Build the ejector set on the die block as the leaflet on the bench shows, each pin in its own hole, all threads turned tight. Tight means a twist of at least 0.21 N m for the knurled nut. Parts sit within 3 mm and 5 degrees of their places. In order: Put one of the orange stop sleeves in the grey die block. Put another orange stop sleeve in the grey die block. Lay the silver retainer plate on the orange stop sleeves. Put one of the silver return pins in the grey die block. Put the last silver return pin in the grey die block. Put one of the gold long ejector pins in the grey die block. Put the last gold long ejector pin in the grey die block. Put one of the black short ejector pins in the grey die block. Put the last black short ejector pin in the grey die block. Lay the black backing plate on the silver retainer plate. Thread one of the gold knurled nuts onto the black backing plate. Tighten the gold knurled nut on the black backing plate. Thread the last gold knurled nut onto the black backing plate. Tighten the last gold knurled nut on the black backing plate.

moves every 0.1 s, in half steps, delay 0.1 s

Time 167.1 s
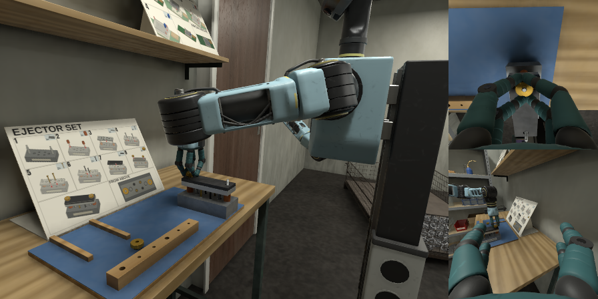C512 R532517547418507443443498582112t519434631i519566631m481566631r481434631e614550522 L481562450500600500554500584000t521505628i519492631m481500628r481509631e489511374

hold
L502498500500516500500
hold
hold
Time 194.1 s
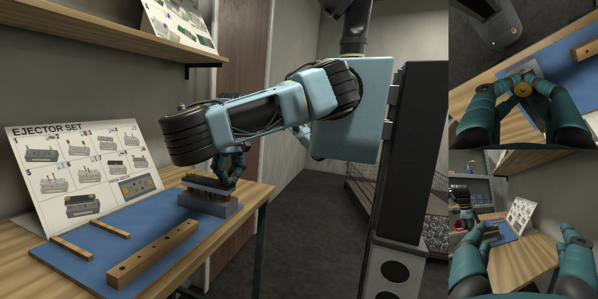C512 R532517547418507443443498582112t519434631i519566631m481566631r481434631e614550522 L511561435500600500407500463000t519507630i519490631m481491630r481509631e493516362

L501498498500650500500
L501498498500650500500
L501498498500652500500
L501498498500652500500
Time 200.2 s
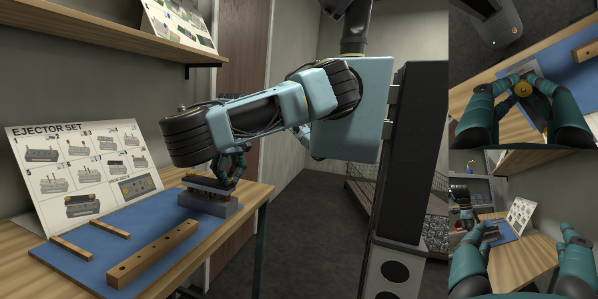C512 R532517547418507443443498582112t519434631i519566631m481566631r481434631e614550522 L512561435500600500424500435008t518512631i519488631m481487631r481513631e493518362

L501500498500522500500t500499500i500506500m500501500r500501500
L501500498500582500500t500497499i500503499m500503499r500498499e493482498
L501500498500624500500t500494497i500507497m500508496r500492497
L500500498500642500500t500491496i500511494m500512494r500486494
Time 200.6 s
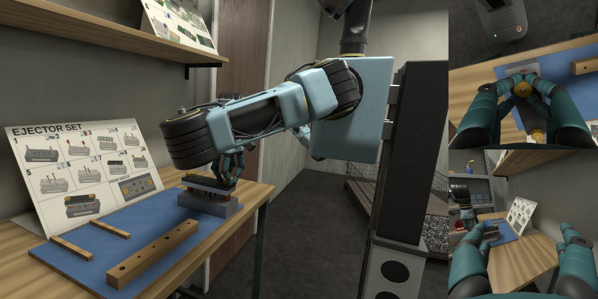C512 R532517547418507443443497582112t519434631i519566631m481566631r481434631e614550522 L512561435500600500428500431002t519510632i519491632m481490632r481512632e493518363

L501500498500648500500t500490496i500514493m500513494r500485494
L501498498500650500500m500513494r500487494
L501498498500650500500
L501498498500652500500
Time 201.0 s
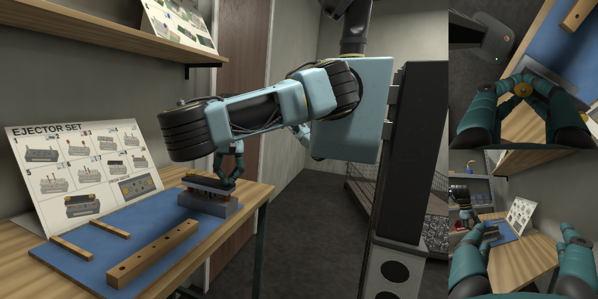C512 R532517547418507443443497582112t519434631i519566631m481566631r481434631e614550522 L512561435500600500401500514000t520506631i519492631m481493630r481509630e492515362

L501498498500652500500
L501498498502652500500
L501498498502652500500
L501498498500652500500
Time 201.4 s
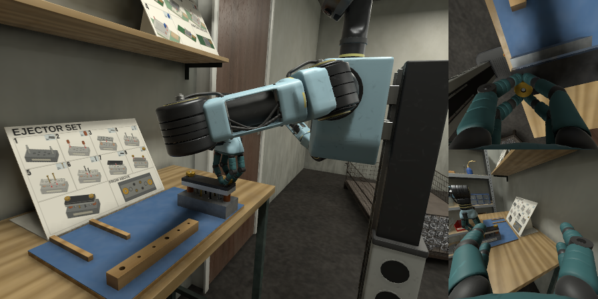C512 R532517547418507443443498582112t519434631i519566631m481566631r481434631e614550522 L512561435500600500436500576000t520506631i519492631m481493630r481509630e492513362

L501498498500650502500
L501498498500650502500
L501498498500652500500e496482499
L501498498500652500500
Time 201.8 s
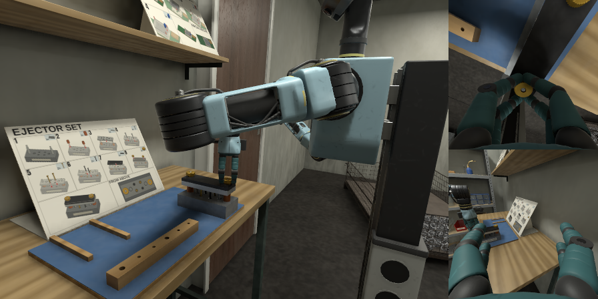C512 R532517547418507443443498582112t519434631i519566631m481566631r481434631e614550522 L511561435500600500513500599000t520506631i519492631m481493630r481509630e491511362

L501498498500652500500
L502498500500652500500
L501498498500652500500
L501498498500650500500
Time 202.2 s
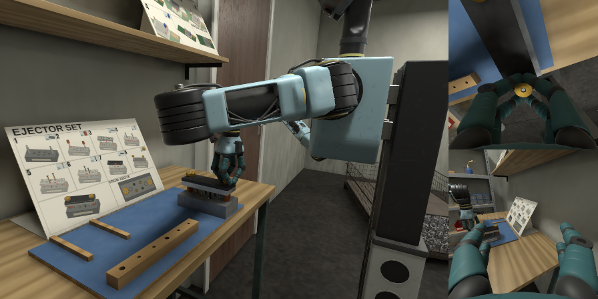C512 R532517547418507443443498582112t519434631i519566631m481566631r481434631e614550522 L511561435500600500588500547000t520506631i519492631m481493630r481508630e490508362

L501498498500650500500
L501498498500652500500
L501498498500652500500
L501498498500652500500
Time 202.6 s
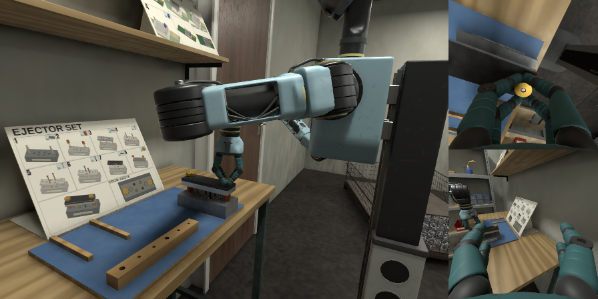C512 R532517547418507443443498582112t519434631i519566631m481566631r481434631e614550522 L511561435500600500594500467000t520506631i519492631m481493630r481508630e490507362

L501498498500652500500e497482505
L501498498500652500500
L501498498500652500500
L501498498500644500500
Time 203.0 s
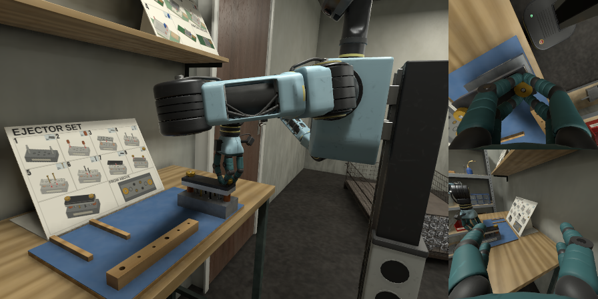C512 R532517547418507443443498582112t519434631i519566631m481566631r481434631e614550522 L511561435500600500548500412000t520506631i519492631m481493630r481508630e490505362

L501498498498604500500
L501498498498560500500
hold
hold
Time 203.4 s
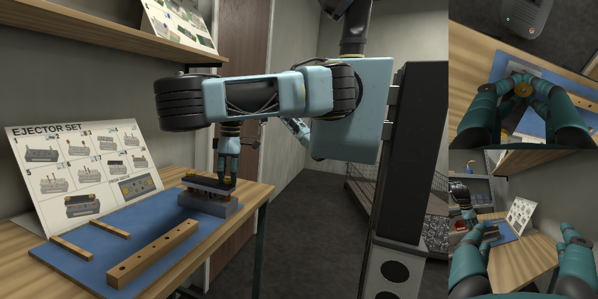C512 R532517547418507443443498582112t519434631i519566631m481566631r481434631e614550522 L511561436500600499486500401000t520506631i519492631m481493630r481508630e490504362

hold
hold
L501498498502496501500i500512494m500511495r500489495
L501498498502484501500t499497498i500508496m500506497r500493497
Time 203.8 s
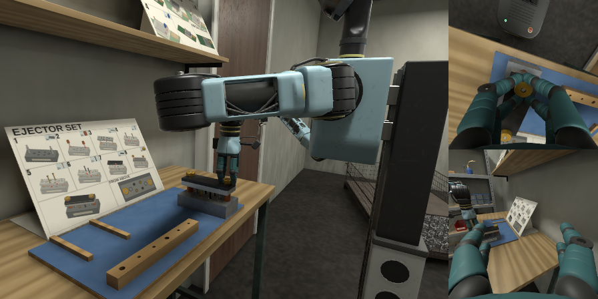C512 R532517547418507443443498582112t519434631i519566631m481566631r481434631e614550522 L511561436500600499483499402000t520506631i519492631m481493630r481508630e490504363

L501498498500446500500t499505499i500498498m500497499r500502499
L501498498500404500500t499510500i500492500m500491500r500508500
L501498498500374500500t499510501i500491501m500491501r500509501
L501498498500358500500t499508501i500491501m500492501r500509501
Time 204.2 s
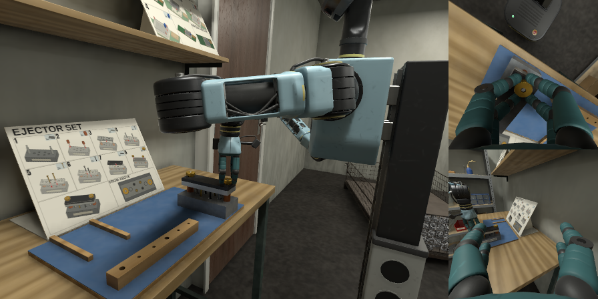C512 R532517547418507443443498582112t519434631i519566631m481566631r481434631e614550522 L511561436500600499515499401009t519513630i519488630m481487630r481512630e490504362

L501500498502352500500t500503501m500496501r500505501
L501500498502350500500i500499500m500499500r500501500
L501498498500350500500t500499500
L501500496500350500500e502504500
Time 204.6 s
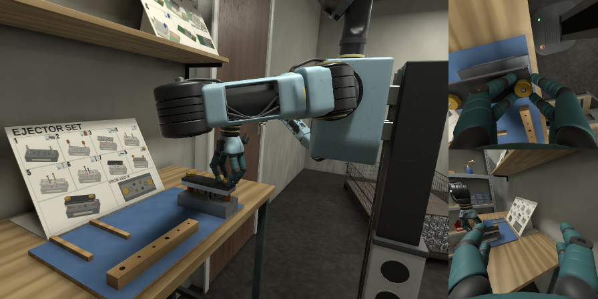C512 R532517547418507443443498582112t519434631i519566631m481566631r481434631e614550522 L512561435500600500587499451019t519518632i519482631m481483631r481518631e490507362

L501498498500350500500r500499500
L501500498500350500500
L501500498500350500500
L501500498500350500500
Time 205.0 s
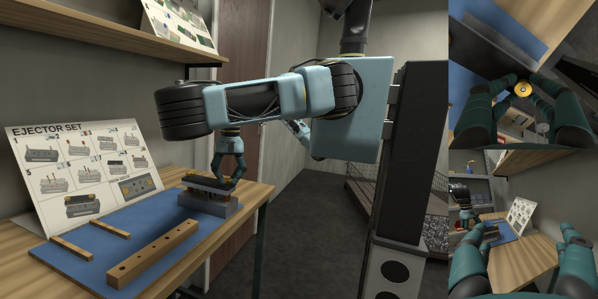C512 R532517547418507443443498582112t519434631i519566631m481566631r481434631e614550522 L511561435501600500598500522018t519517631i519483631m481483631r481517631e490507362

L501498498500350502500
L501498498500350502500
L501500498500350500500
L502500500502350500500
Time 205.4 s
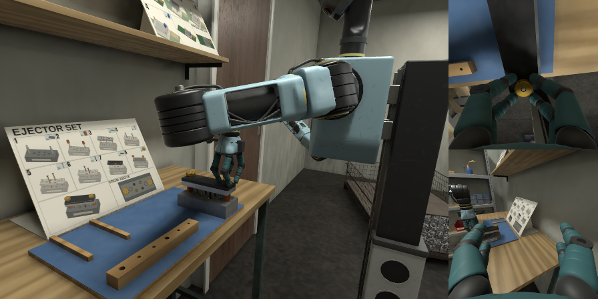C512 R532517547418507443443498582112t519434631i519566631m481566631r481434631e614550522 L511561435500600500550500587018t519517631i519483631m481483631r481517631e491509362

L501500498500350500500
L501498498500350500500e501506504
L501500498500350500500
L501500498500350500500
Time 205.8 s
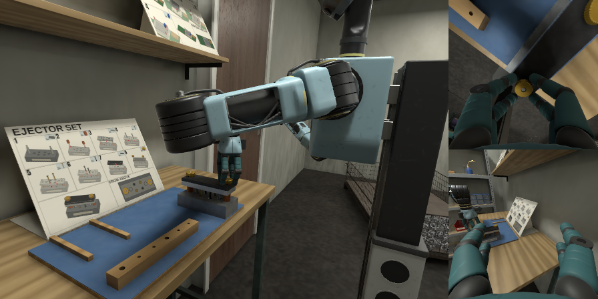C512 R532517547418507443443498582112t519434631i519566631m481566631r481434631e614550522 L512561435500600500470500595018t519517631i519483631m481483631r481517631e491512362

L501500498500350500500
L501498498500348500500
L501498498500348500500
L501500498500350500500
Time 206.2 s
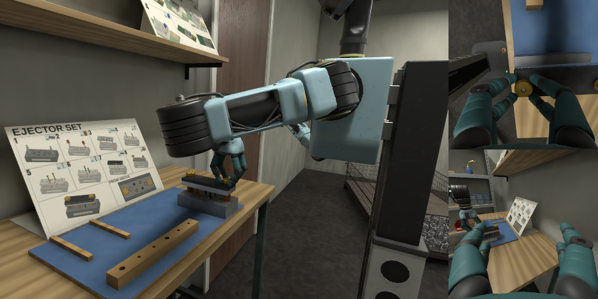C512 R532517547418507443443497582112t519434631i519566631m481566631r481434631e614550522 L512561435500600500405500532018t519517631i519483631m481483631r481517631e492514362

L502500500500350500500
L500500498500350500500t500494500i500505500m500505500r500495500
L500500498500350500500
L501500498500358500500t500494500i500505500m500505500r500495500
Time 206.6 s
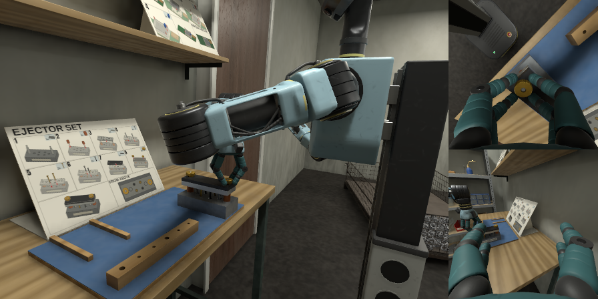C512 R532517547418507443443498582112t519434631i519566631m481566631r481434631e614550522 L511561435500600500408500461013t519514631i519485631m481485631r481515631e493516362

L501500498500396500500t500494500i500505500m500505500r500495500
L501500498500448500500t500496500i500505500m500505500r500495500
L501498498502520500500t500500499i500505500m500500499r500501500
L501498498502582500500t500497498i500504498m500504498r500497498e495482497
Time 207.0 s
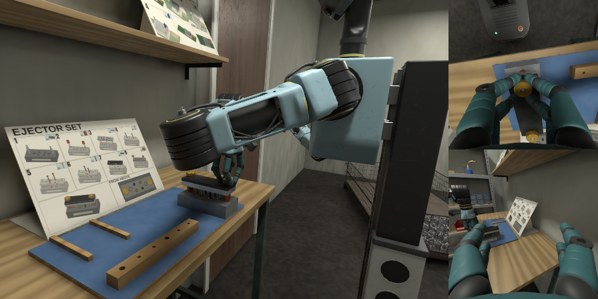C512 R532517547418507443443498582112t519434631i519566631m481566631r481434631e614550522 L511561435500600499439499420003t519509632i519490631m481488632r481510631e493519363

L501500498500624500500t500493497i500508496m500509496r500491496
L501500498500642500500t500490496i500513493m500514494r500486494
L501498498500648500500i500512494
L501498498500650502500
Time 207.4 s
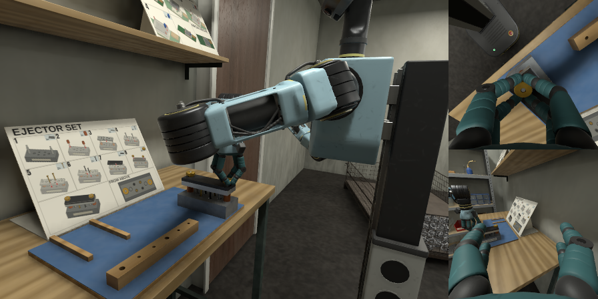C512 R532517547418507443443498582112t519434631i519566631m481566631r481434631e614550522 L511561435500600500402500482000t519506630i519492630m481491630r481510630e492516362

L501498498500652502500
L501498498500652502500
L501498498500652500500
L501498498500652500500
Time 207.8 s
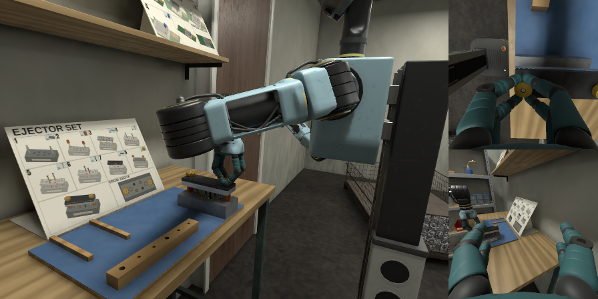C512 R532517547418507443443498582112t519434631i519566631m481566631r481434631e614550522 L511561435500600500421500561000t519506630i519492630m481491630r481510630e492514362

L501498498500652500500
L501498498500650500500
L501498498500650500500
L501498498500652500500e494478501
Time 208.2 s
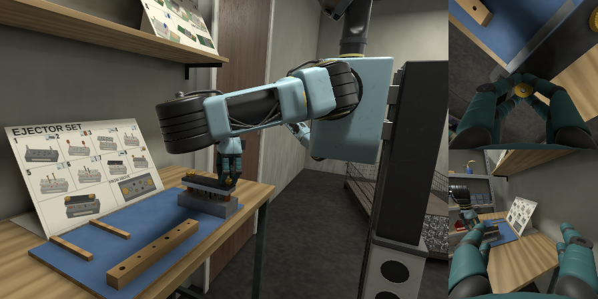C512 R532517547418507443443498582112t519434631i519566631m481566631r481434631e614550522 L511561435500600500492500600000t519506630i519492630m481492630r481510630e491512362

L501498498500652502500
L501498498500652500500
L501498498500652500500
L501498498500652500500
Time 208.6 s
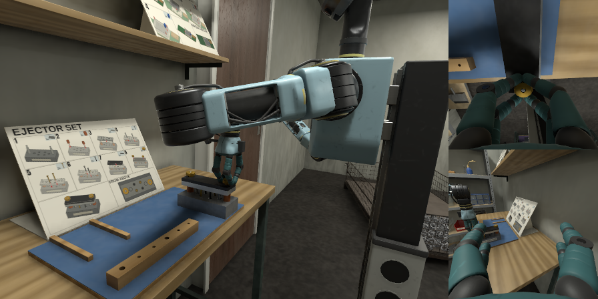C512 R532517547418507443443498582112t519434631i519566631m481566631r481434631e614550522 L511561435500600500569500572000t519506630i519492630m481492630r481510630e490509362

L501498498500650500500
L501498498500650500500
L501498498500650500500
L501498498500652500500
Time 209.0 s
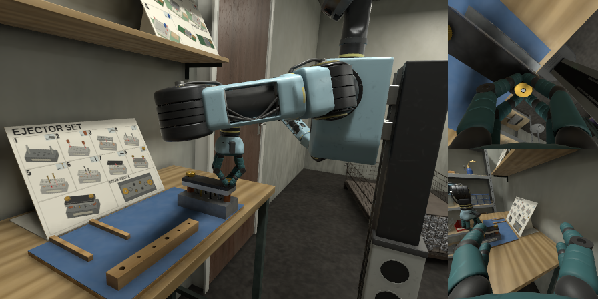C512 R532517547418507443443498582112t519434631i519566631m481566631r481434631e614550522 L511561435500600500600500498000t519506630i519492630m481492630r481510630e490507362

L501498498500652500500
L501498498500652500500
L501498498500652500500
L501498498500652500500
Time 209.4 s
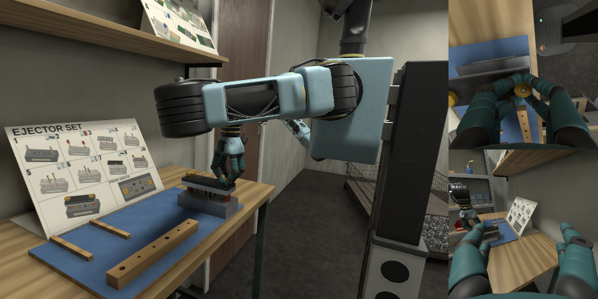C512 R532517547418507443443498582112t519434631i519566631m481566631r481434631e614550522 L511561436500600500565500424000t519506630i519492630m481492630r481510630e490506362

L501498498500652500500e498486499
L501498498500644500500
L501498498500604500500
L501498498500560500500
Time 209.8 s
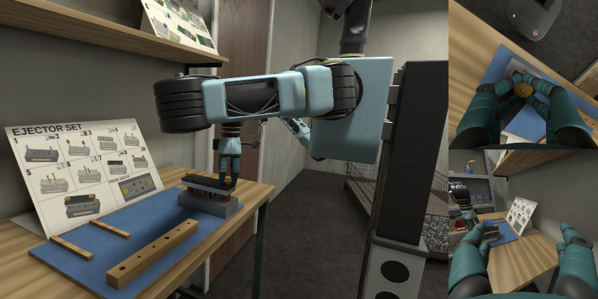C512 R532517547418507443443498582112t519434631i519566631m481566631r481434631e614550522 L512561435500600500494500400000t519506630i519492630m481492630r481509630e490504362

hold
hold
hold
hold
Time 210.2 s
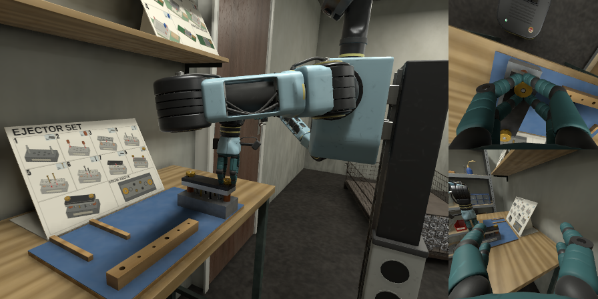C512 R532517547418507443443498582112t519434631i519566631m481566631r481434631e614550522 L512561435500600500483500401000t519506630i519492630m481492630r481509630e490504362

L501498498500496500500
L501498498500486500500t499498499i500506497m500506497r500493497
L501498498500446500500t499506500i500498499m500498499r500501499
L501498498500404500500t499511501i500492501m500492501r500507501
L501498498500372500500t500510501i500491501m500492501r500508501
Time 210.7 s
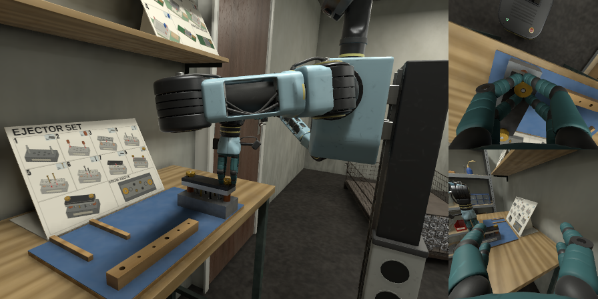C512 R532517547418507443443498582112t519434631i519566631m481566631r481434631e614550522 L512561435500600500498500400003t519509630i519491630m481489630r481510630e490504362

L501498498500358500500t500508501i500491501m500493501r500508501
L501500498500354500500t500503500i500496500m500497500e500502500
L501498498502352500500t499500500i500499500m500499500r500501500
L501500498502350500500t500499500i500501500
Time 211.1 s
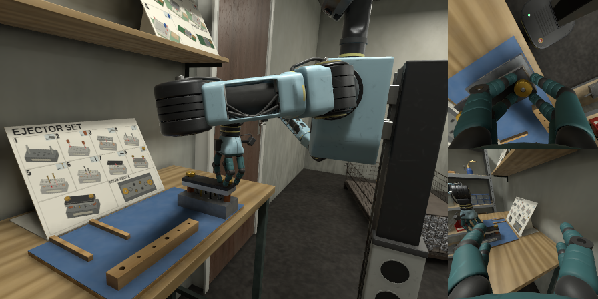C512 R533517547418507443443497582112t519434631i519566631m481566631r481434631e614550522 L512561435500600499560499420020t519518631i519482631m481482631r481518631e490506362

L501498498500350500500
L501500498500350500500
L501500498500350500500
L501500498500350500500
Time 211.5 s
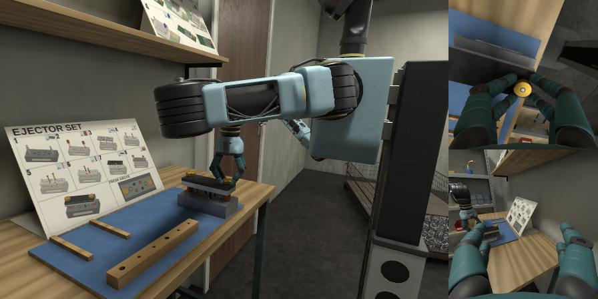C512 R532517547418507443443497582112t519434631i519566631m481566631r481434631e614550522 L512561435501600500600499501018t519517631i519483631m481482631r481518631e490507362

L501500498500350500500
L501500498500350500500
L501498498500350502500
L501498498500350500500
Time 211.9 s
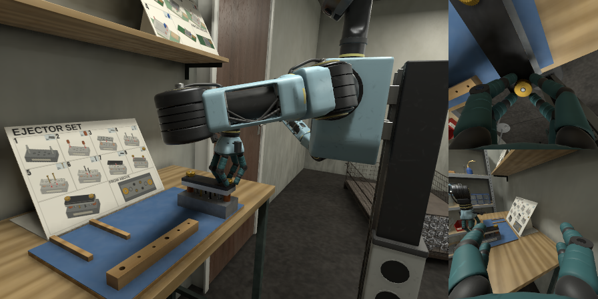C512 R532517547418507443443497582112t519434631i519566631m481566631r481434631e614550522 L512561435501600500567500574018t519517631i519483631m481482631r481518631e491510362

L501498498500350500500
L502500500500348500500
L501500498500350500500
L500500498500350500500e502508501
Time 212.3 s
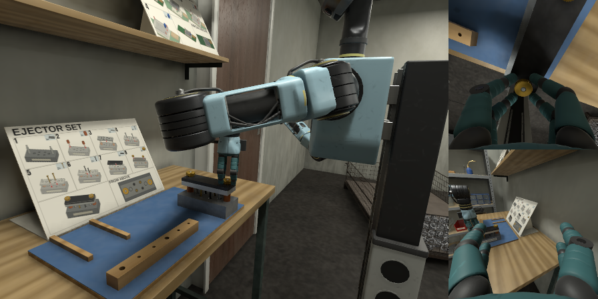C512 R532517547418507443443498582112t519434631i519566631m481566631r481434631e614550522 L512561435500600500500500600018t519517631i519483631m481482631r481518631e491511362

L501500498500350500500
L502500500500350500500
L502500500500350500500
L501498498500350500500
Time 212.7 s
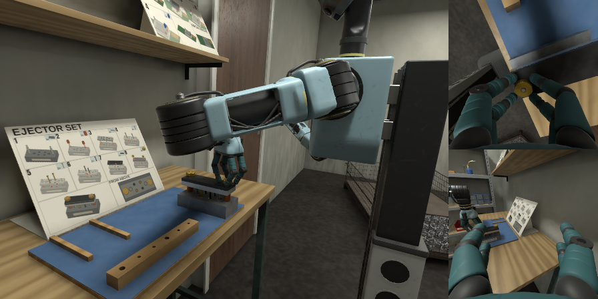C512 R532517547418507443443498582112t519434631i519566631m481566631r481434631e614550522 L512561435500600500420500560018t519517631i519483631m481482631r481518631e492514362

L501498498500350500500
L501500498500350500500
L501500498500350500500t500495500i500505500m500505500r500495500
L500500498500348500500
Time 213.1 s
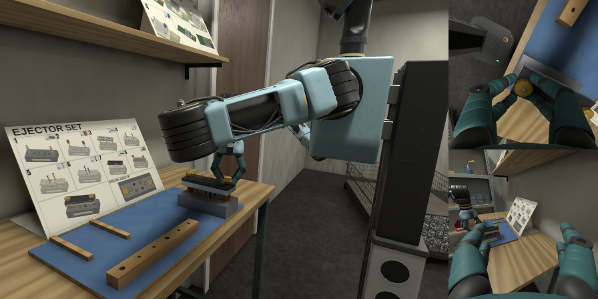C512 R532517547418507443443498582112t519434631i519566631m481566631r481434631e614550522 L512561435500600500400500492018t519517631i519483631m481482631r481518631e492516362

L501500498500356500500t500495500r500495500e502512501
L501500498500396500500t500495500i500505500m500505500r500495500
L501500498500448500500t500495500i500505500m500505500r500495500
L501498498500518500500t500499500i500505500m500499500r500499500
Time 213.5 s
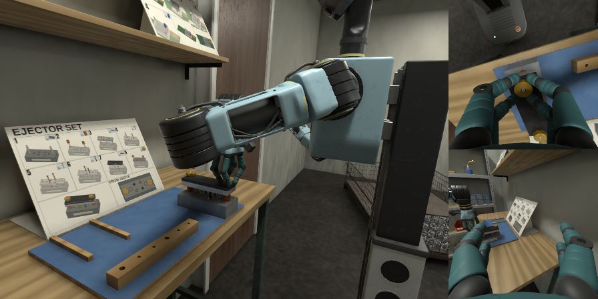C512 R532517547418507443443498582112t519434631i519566631m481566631r481434631e614550522 L512561435500600499434500425007t519512631i519488631m481487631r481512631e493518363

L501498498500578500500t500498499i500503499m500503499r500496499
L501500498500616500500t500495497i500507496m500508496r500491496
L501500498500634500500t500494497i500508495m500509496
L501498498500638500500i500509496m500509496r500490495
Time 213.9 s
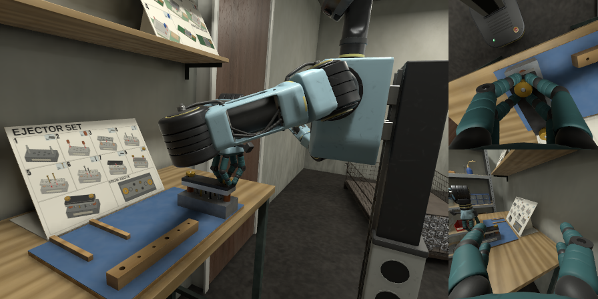C512 R532517547418507443443497582112t519434631i519566631m481566631r481434631e614550522 L512561435500600499418500443003t519509631i519490631m481489631r481511631e493517362

L501498498500640500500i500508497r500491496
L501498498500642500500
L501498498500642500500
L501498498500642500500
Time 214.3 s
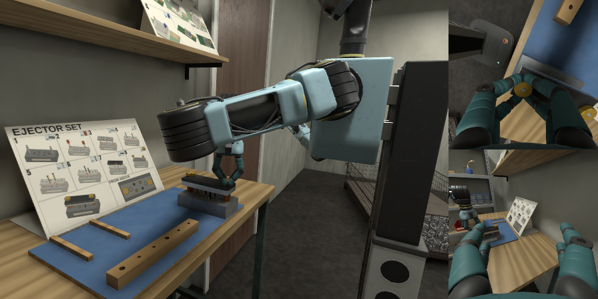C512 R532517547418507443443498582112t519434631i519566631m481566631r481434631e614550522 L512561435500600500401500517000t519508630i519491630m481491630r481510631e492515362

L501498498500642500500
L501498498500642500500
L501498498500642500500e496482499
L501498498500642500500
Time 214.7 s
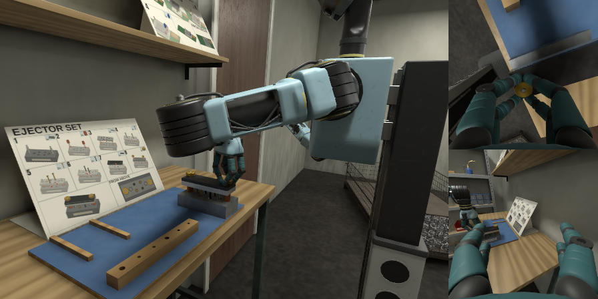C512 R532517547418507443443498582112t519434631i519566631m481566631r481434631e614550522 L511561435500600500450500587000t519508630i519491630m481491630r481510631e491513362

L501498498502642500500
L501498498502642500500
L501498498500642500500
L502498500500642500500
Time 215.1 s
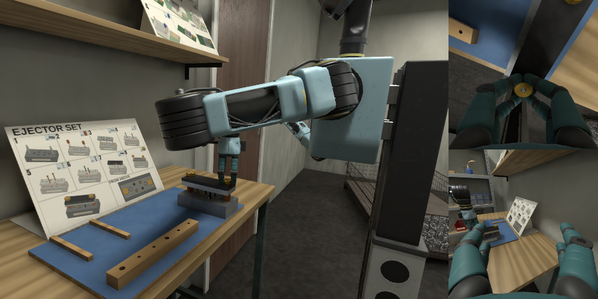C512 R532517547418507443443498582112t519434631i519566631m481566631r481434631e614550522 L511561435500600500516500599000t519508630i519491630m481491630r481510631e491511362

L502498500500642500500
L501498498500642500500
L501498498500642500500
L501498498500642500500e496482501
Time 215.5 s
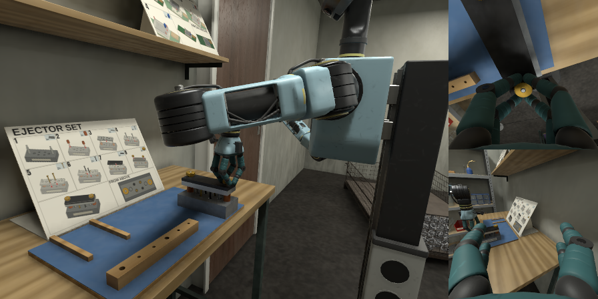C512 R532517547418507443443498582112t519434631i519566631m481566631r481434631e614550522 L511561435500600500587500550000t519507630i519491630m481491630r481510631e491509362

L501498498500642500500
L501498498502642500500
L501498498500636500500
L501498498500600500500
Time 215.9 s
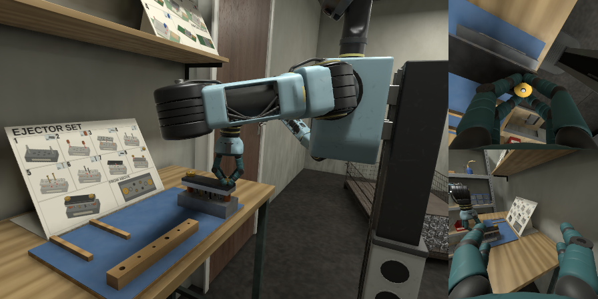C512 R532517547418507443443498582112t519434631i519566631m481566631r481434631e614550522 L511562435500600500597500475000t519507629i519491631m481492629r481509631e490506362

hold
Lm500504499
Lt499497499m500505498
Lr500492497
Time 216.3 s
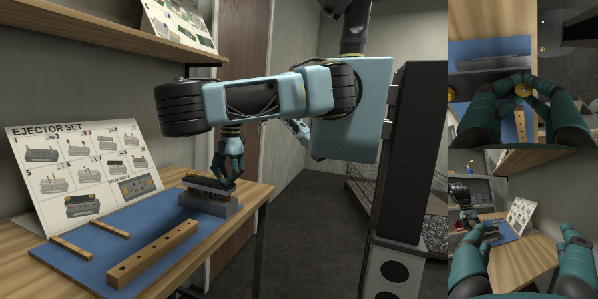C512 R532517547418507443443498582112t519434631i519566631m481566631r481434631e614550522 L511562435500600500583500444000t520506629i519491631m481494629r481508630e490506362

Li500509496
L504496499500508500500
L504496499500544500500
L504498499500584500500
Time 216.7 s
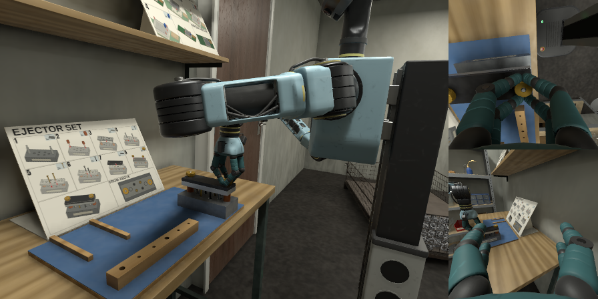C512 R532517547418507443443498582112t519434631i519566631m481566631r481434631e614550522 L511562435500600500579500439000t520505629i519491631m481494629r481508630e490506362

L504498499500616500500
L503496497500632500500
L503496497500638500500
L503498497500632500500
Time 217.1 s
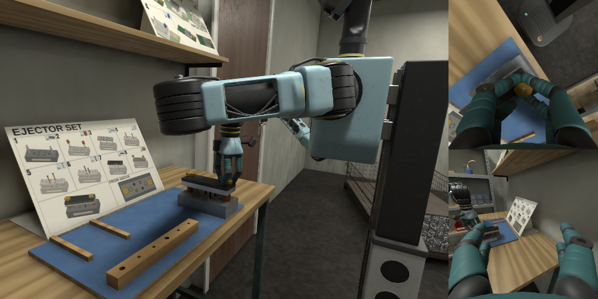C512 R532517547418507443443498582112t519434631i519566631m481566631r481434631e614550522 L511561435500600500534500406000t520503629i519490631m481495629r481509631e490505362

L503498497500596500500
L503498497500556500500t498500500i500510496r500491496
hold
hold
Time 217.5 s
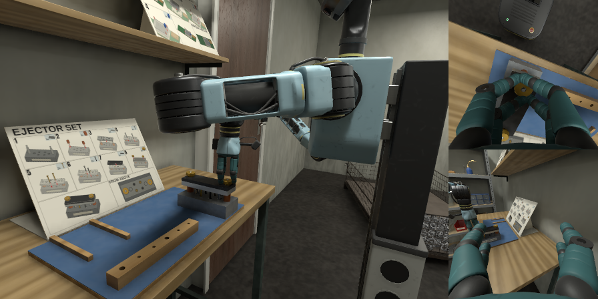C512 R532517547418507443443498582112t519434631i519566631m481566631r481434631e614550522 L511561436500600500485500401000t520501627i519490631m481500627r481509631e490504362

L503498497
hold
Lt499502501
L503498497500498500500t499505502i500506497m500496502r500493497
L503498497500488500500t499512503i500498499m500489504r500501499
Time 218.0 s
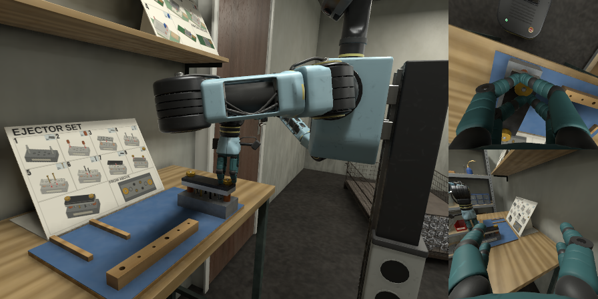C512 R532517547418507443443498582112t519434631i519566631m481566631r481434631e614550522 L511561436500600500484500401000t521501627i519490631m481500626r481510631e490504362

L503498495500452500500t499516504i500493501m500484505r500506500
L503500495500412500500t498516504i500493501m500483505r500506500e500500500
L503500495500380500500t498513502i500493500m500483504
L501500498500364500500t498504500i500496500m500489502
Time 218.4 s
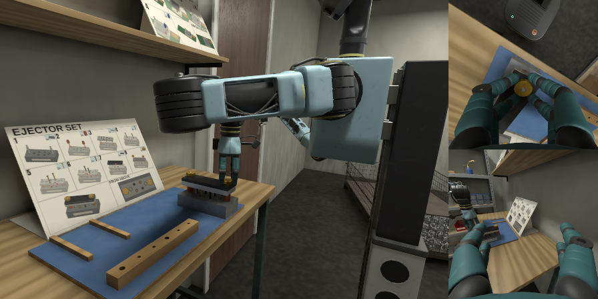C512 R532517547418507443443497582112t519434631i519566631m481566631r481434631e614550522 L512561435500600500513500401015t520516631i519485631m481486631r481515631e490504362

L500500500500360500500t499500500i500499500m500497500
L500500498500358500500t500498500m500502500
L501500498500358500500
L501498498502358501500t500495500i500505500m500506500r500494500
